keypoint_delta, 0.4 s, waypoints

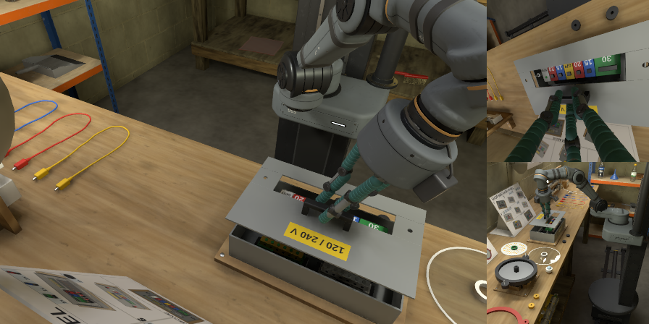R 151 409 356, -33 93 17, 94 33 8, 22. Camera 1401, 2 66 75, 100 -3 0

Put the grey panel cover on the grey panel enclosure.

R503521500512504501489495499
